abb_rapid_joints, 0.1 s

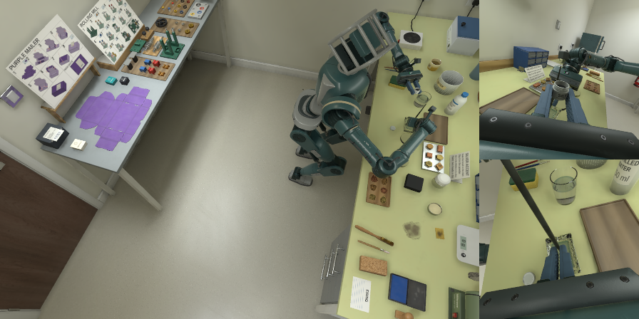R joints 77 41 -78 105 -77 57 147, 446 -17 866, 0 70 -72, 100 0 1, 5. L joints 86 75 -99 135 -137 -6 -143, 401 85 975, 43 -90 -6, -90 -43 0, 24. Torso joints 267. Base. Camera -57 -1132 2184, -22 42 -88, 94 32 -8
T_ROB_R: MoveAbsJ [76.9,41.2,-78.4,105.3,-76.5,56.5,146.7], vmax, fine, tool0;
T_ROB_R: g_MoveTo 4.7;
T_ROB_L: MoveAbsJ [86.1,74.6,-98.6,134.9,-137.0,-5.9,-142.9], vmax, fine, tool0;
T_ROB_L: g_MoveTo 24.4;
Set_torso [267.4];
Set_base [0.0,0.0,0.0];

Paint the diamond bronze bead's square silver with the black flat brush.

T_ROB_R: MoveAbsJ [76.8,41.8,-78.2,105.5,-76.2,56.7,146.2], vmax, fine, tool0;
T_ROB_R: g_MoveTo 0.5;
T_ROB_L: g_MoveTo 0.1;
Set_base [0.1,0.2,0.0];
